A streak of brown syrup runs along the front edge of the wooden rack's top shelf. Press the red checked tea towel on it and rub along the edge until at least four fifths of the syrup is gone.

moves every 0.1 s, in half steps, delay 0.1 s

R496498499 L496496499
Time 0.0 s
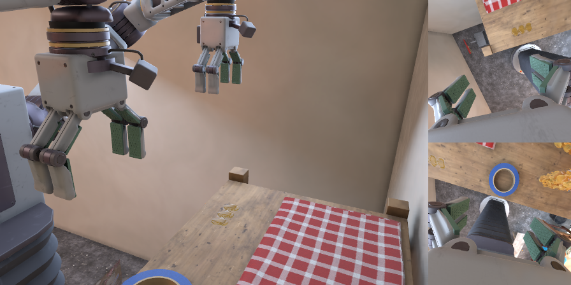C521 R463545347501600500457500410112e397507272 L501537436499600500457500410112e432506505

L502504488
L510516470
L519528449
L526536435
L528542427501498498500
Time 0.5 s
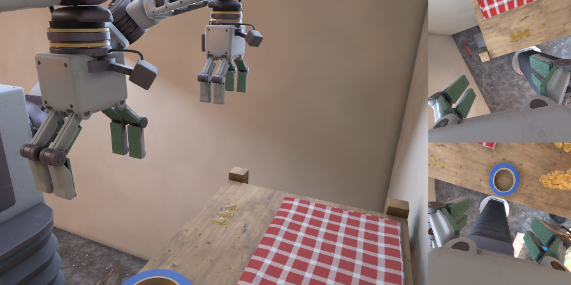C521 R463545347501600500457500410112e397507272 L504542429499600500457500410112e435503501

L529544425
L529544425
L531546426
L531546424
L532546422
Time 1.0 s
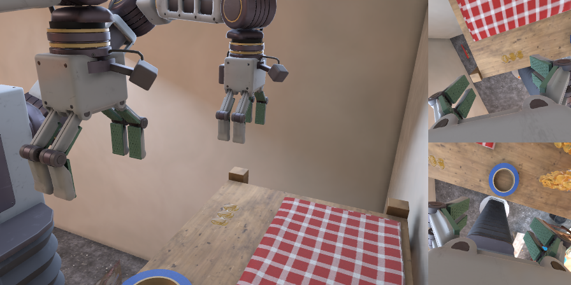C521 R463546347501600500457500410112e397507272 L513555408499600501458501409112e445496485

L531546424497498497500
L531544426e552510437
L530542428e562532446
L529542430e570550453
L527540435498498499500e566558458
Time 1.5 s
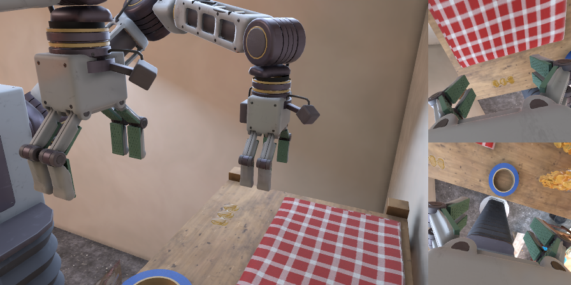C521 R463546346501600500457500410112e397507272 L523568388500600501459501409112e459498469

L522532444e555554461
L515524461e539542471
L504508480e520522483
Le509508492
hold
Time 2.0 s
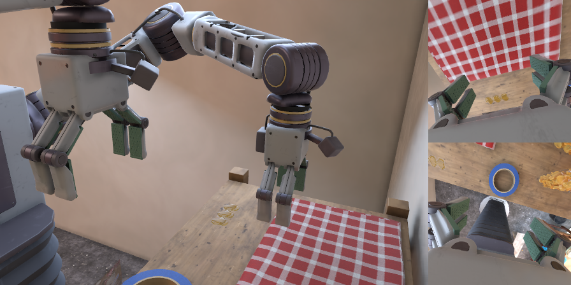C521 R463546347500600500457500410112e397507273 L528576377499600500459500409112e470509461

hold
hold
hold
L496496499
hold
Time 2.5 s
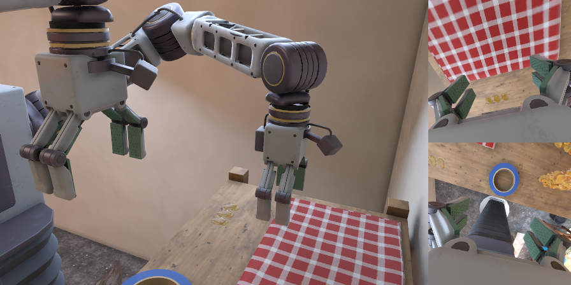C521 R463546347501600500457500410112e397507272 L527575377500600500459500409112e470509461

hold
hold
L504512495501500498463
L513530492
L516548490
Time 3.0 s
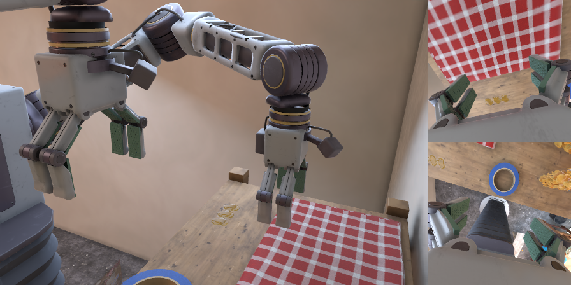C521 R463545347501600500457500410112e397507272 L528577377500600500459500409104e471509461

L516556490
L511554493
L506544496
L501532498
L498518499500500500485
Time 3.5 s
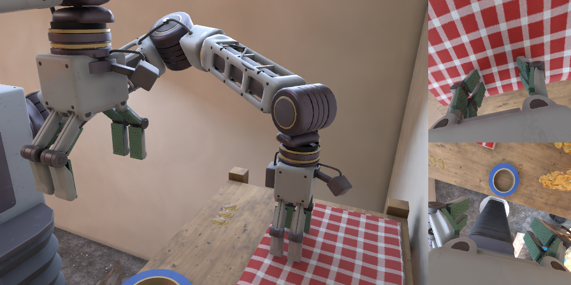C521 R463546347500600500457500410112e397507272 L532592375500600500459500409075e475514457

hold
L494502500500500500490
L493504502502500501490
L495504503502500501490
L493502502500500500490
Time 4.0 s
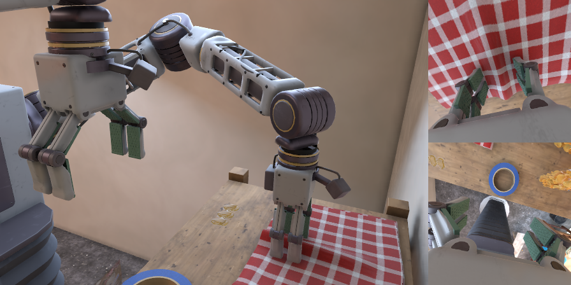C521 R463546347501600500457500410112e397507272 L532592375500600500459500409060e475514457

L492504504500500500490
L492504504502500501490
L491506503502500501490
L491508503502500501490
L491510503502500501490
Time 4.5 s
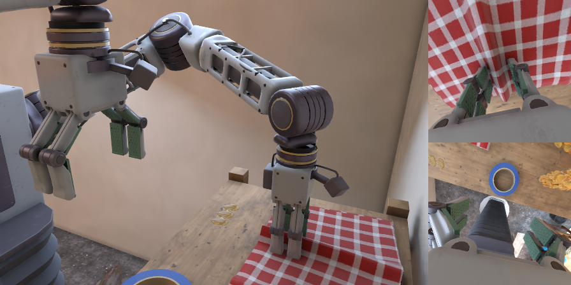C521 R463545347501600500457500410112e397507272 L531591375500600500459500409041e475514458

L492510504500500500490
L492510504500500500490
L492510504502500501490
L495510503502500501490
L495510503502500501490
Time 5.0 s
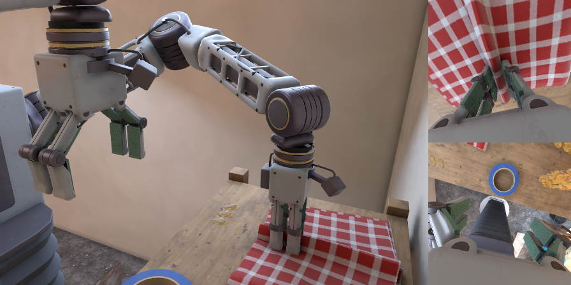C521 R463545347501600500457500410112e397507272 L530591375501600500459500409019e474514458

L495510503502500501491
L497510503502500501492
L497510503500500500492
L497510503500500500492
hold
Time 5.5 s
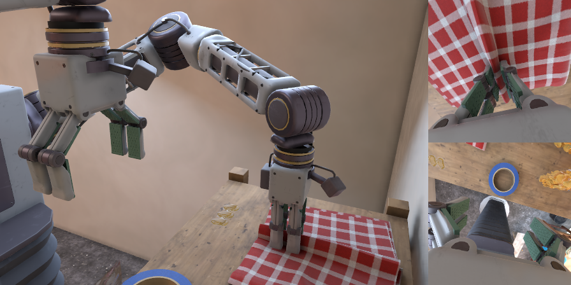C521 R463545346501600500457500410112e397507272 L530591375500600500459500409015e474514458

hold
hold
hold
hold
hold
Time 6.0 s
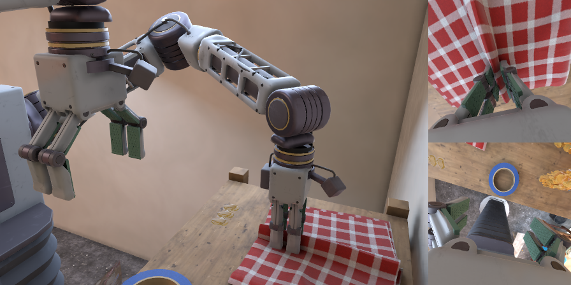C521 R463545346501600500457500410112e397507272 L530591375500600500459500409015e474514458

hold
hold
hold
hold
hold
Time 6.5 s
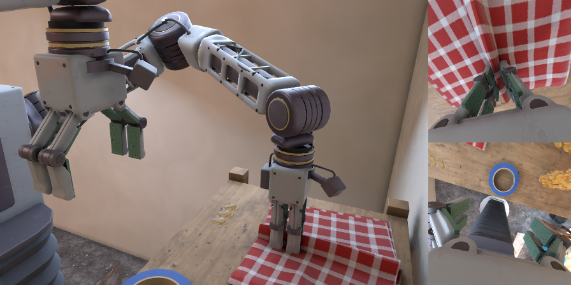C521 R463545346501600500457500410112e397507272 L530591375500600500459500409015e474514458

hold
hold
hold
hold
hold
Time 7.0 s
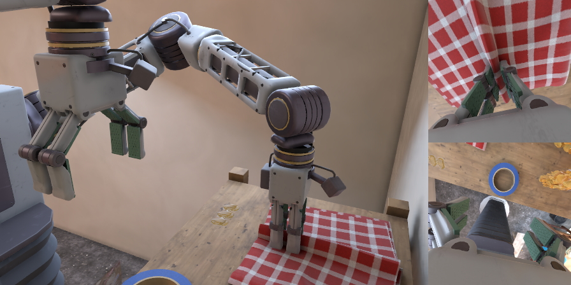C521 R463545346501600500457500410112e397507272 L530591375500600500459500409015e474514458

L494488504
L492464506
L491434503
L489414503
L487400502
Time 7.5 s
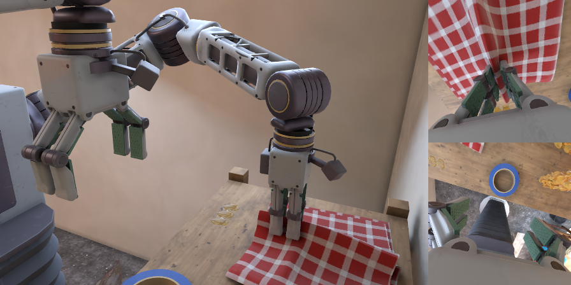C521 R463546347500600500457500410112e397507272 L530582376500600500459500409014e473512459

L485398501e496494499
L484398505e498498499
L482404511e492488499
L462414519
L441432531
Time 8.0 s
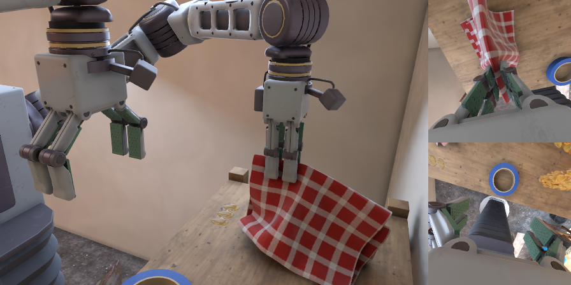C521 R463546347501600500457500410112e397507272 L526556378500600500459500409014e469507462

L423460542
L414488550
L419520547
L431544543
L459566543
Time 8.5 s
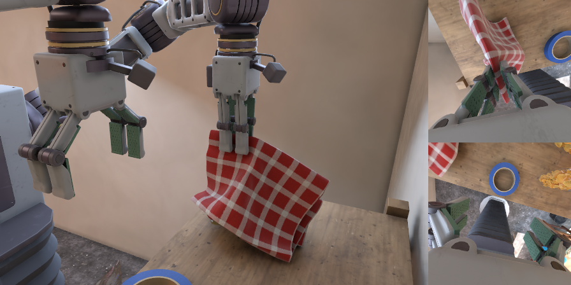C521 R462545347501600500457500410112e397507272 L506553391501600500459501409014e460506479

L489578547
L509582551
L516578554
L516576554
L515572549
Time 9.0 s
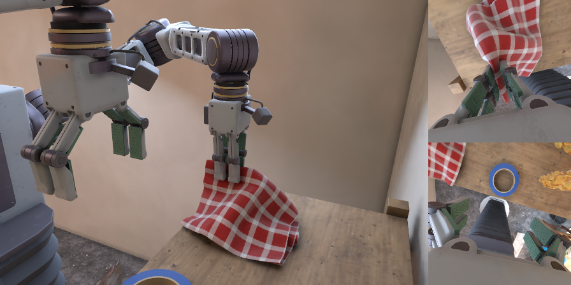C521 R463546347500600500457500410112e397507272 L506574405500600500459500409014e458517493

L511562537
L507550523
L503536511
L499524504
L497512501
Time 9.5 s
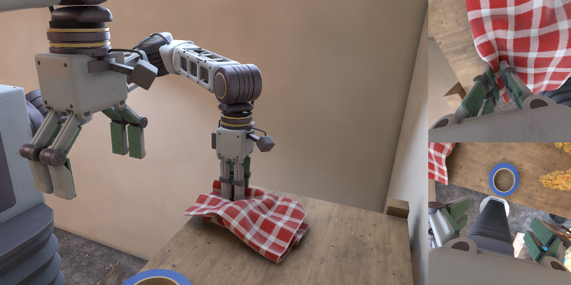C521 R463545347501600500457500410112e397507272 L509589412500600500459500409014e457526499

hold
hold
hold
hold
hold
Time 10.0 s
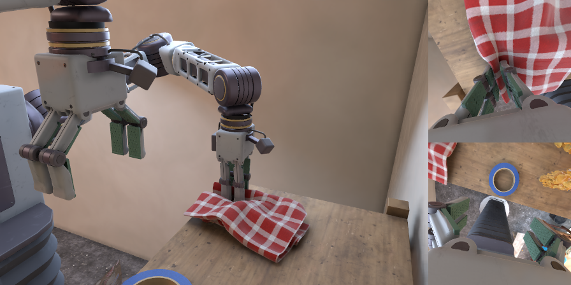C521 R463545347501600500457500410112e397507272 L509589412501600500459500409014e457526499

hold
hold
hold
hold
hold
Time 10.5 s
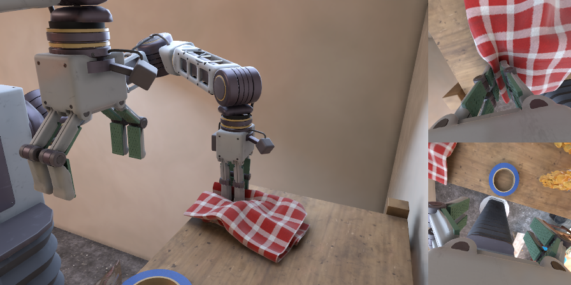C521 R463546347501600500457500410112e397507272 L509589412501600500459500409014e457526499

hold
L494504498
L490506486
L486506472
L479508455
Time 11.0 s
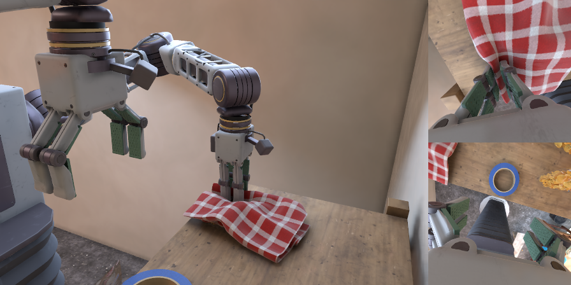C521 R463545347501600500457500410112e397507272 L509590411501600500459500409014e457526499

L472510443
L470510438
L469512439
L472512449
L480510466e517496474
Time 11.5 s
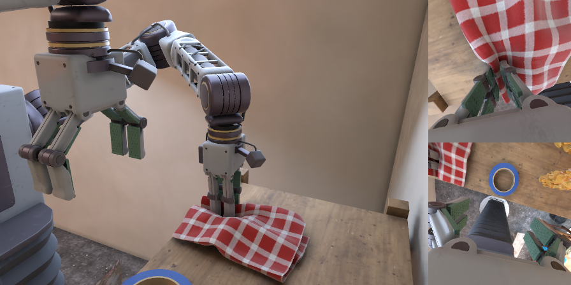C521 R463545346501600500457500410112e397507272 L503590397501600501459501409014e462518489

L494496500
L510480535
L523468564
L530464581
L532478588
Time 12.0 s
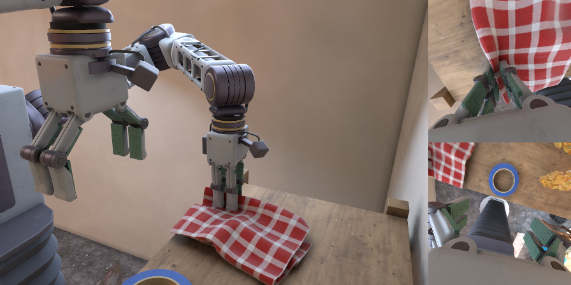C521 R463546346500600500457500410112e397507272 L506586404500600499459500409014e460520493

L532496584
L524516561
L514530534
L505530512
L498522499e507510498
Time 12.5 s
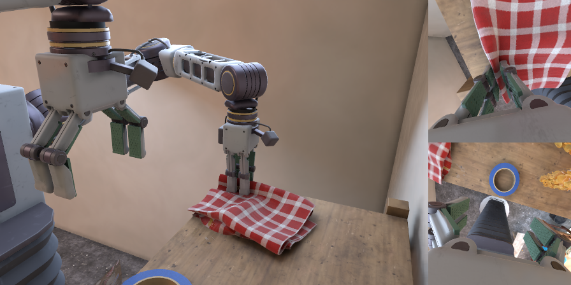C521 R463545347501600500457500410112e397507272 L513589421500600500459500409014e454530503

L489514484
L483512469
L476512452
L472512438
L467512433
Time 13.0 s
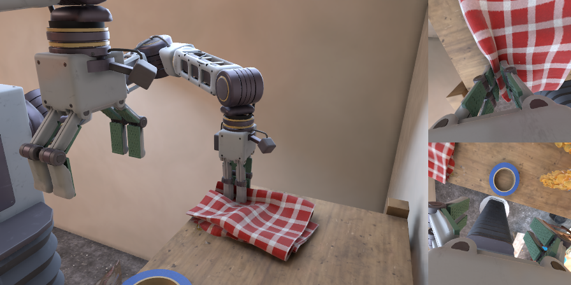C521 R463545347501600500457500410112e397507272 L510590414501600500459500409014e457528500

L464512429
L465512432
L468512437e524480457
L472512449
L477512461
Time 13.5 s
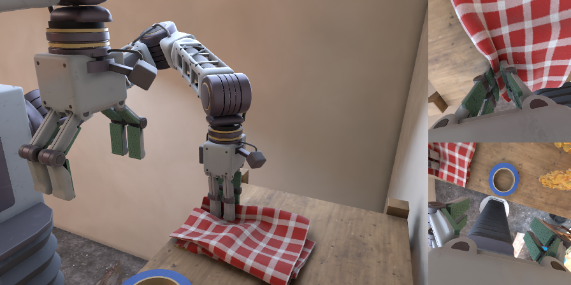C521 R463545347501600500457500410112e397507272 L503590397501600501459501409014e462519489

L485512476
hold
hold
hold
hold
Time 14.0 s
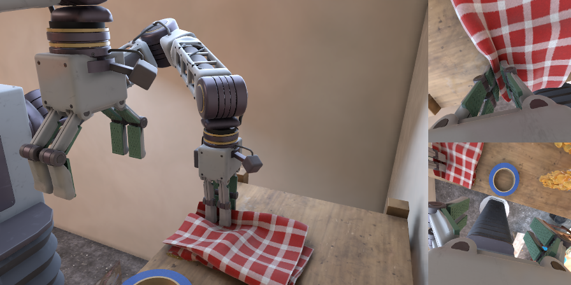C521 R463545347501600500457500410112e397507272 L501590394500600500459500409014e463517486

hold
hold
hold
hold
L495486496
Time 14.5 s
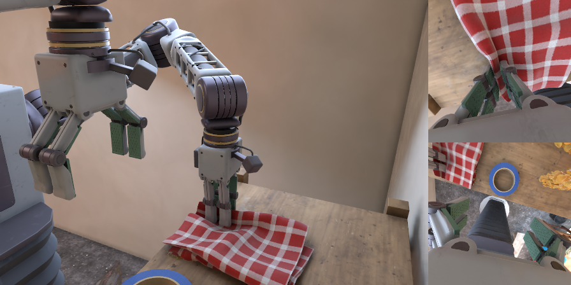C521 R463545347501600500457500410112e397507272 L501590394500600500459500409014e463517486

L496460494
L499430496
L501408496
L506396494
L514394488e500474473
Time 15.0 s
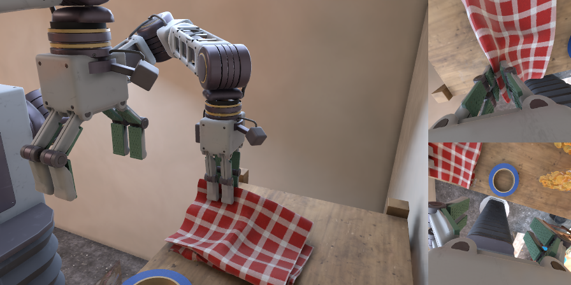C521 R463546346500600500457500410112e397507272 L502575393500600500459500409014e461513486

L537404478
L559424467
L578448454
L586474448
L589496447
